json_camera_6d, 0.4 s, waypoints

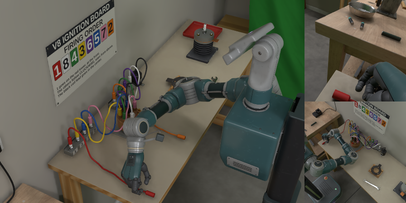R -28 310 1481, 33 82 47, -45 57 -69, 12, tips 17 28 106, 17 66 108, 6 43 74, -10 40 66, -21 39 60. Base. Camera 1209, 0 -77 -64
{"arm": {"position": [-0.028, 0.310, 1.481], "rotation": [0.832, -0.015, -0.555, -0.449, 0.569, -0.689], "gripper": 0.012, "thumb": [0.017, 0.028, 0.106], "index": [0.017, 0.066, 0.108], "middle": [0.006, 0.043, 0.074], "ring": [-0.010, 0.040, 0.066], "little": [-0.021, 0.039, 0.060]}, "base": [0.000, 0.000, 0.000]}

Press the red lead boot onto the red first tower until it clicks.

{"arm": {"position": [-0.010, 0.331, 1.486], "rotation": [0.832, -0.015, -0.554, -0.449, 0.568, -0.690], "gripper": 0.012, "thumb": [0.016, 0.028, 0.106], "index": [0.017, 0.067, 0.108], "middle": [0.006, 0.043, 0.074], "ring": [-0.010, 0.040, 0.066], "little": [-0.021, 0.039, 0.060]}, "base": [0.000, 0.000, 0.000]}
